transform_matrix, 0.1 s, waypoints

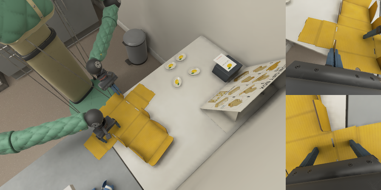R 617 -163 17, 22 -1 -98, -7 -100 0, 101. L 506 50 60, 69 -4 -73, -6 -100 0, 2. Base. Camera 961 -180 967, -32 30 -90, 81 58 -10
right matrix: 0.974 -0.070 0.216 0.617 -0.068 -0.998 -0.015 -0.163 0.216 0.000 -0.976 0.017; gripper: 0.101
left matrix: 0.726 -0.064 0.685 0.506 -0.046 -0.998 -0.044 0.050 0.687 0.000 -0.727 0.060; gripper: 0.002
base: 0.000 0.000 0.000

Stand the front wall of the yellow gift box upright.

right matrix: 0.975 -0.058 0.212 0.615 -0.057 -0.998 -0.014 -0.163 0.213 0.002 -0.977 0.010
left matrix: 0.830 -0.055 0.554 0.519 -0.043 -0.998 -0.034 0.049 0.555 0.004 -0.832 0.062; gripper: 0.000
base: 0.000 0.000 -0.001
